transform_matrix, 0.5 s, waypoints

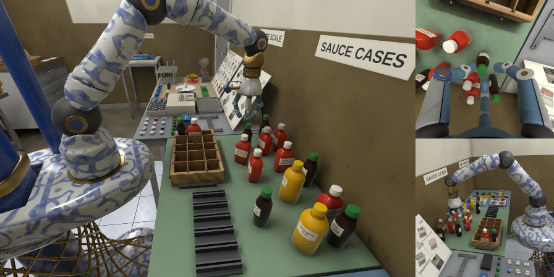R 591 -25 156, -1 0 -100, 57 82 -1, 38, tips 0 -27 147, 24 14 147, -24 14 147. Base. Camera 180 -561 465, 36 77 -53, 91 -42 0
matrix: -0.823 0.568 -0.009 0.591 0.568 0.823 0.000 -0.025 0.008 -0.005 -1.000 0.156; gripper: 0.038; thumb: 0.000 -0.027 0.147; index: 0.024 0.014 0.147; middle: -0.024 0.014 0.147
base: 0.000 0.000 0.000

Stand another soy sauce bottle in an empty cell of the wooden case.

matrix: -0.817 0.577 0.007 0.602 0.577 0.817 -0.002 -0.033 -0.006 0.002 -1.000 0.145; gripper: 0.039; index: 0.024 0.014 0.146
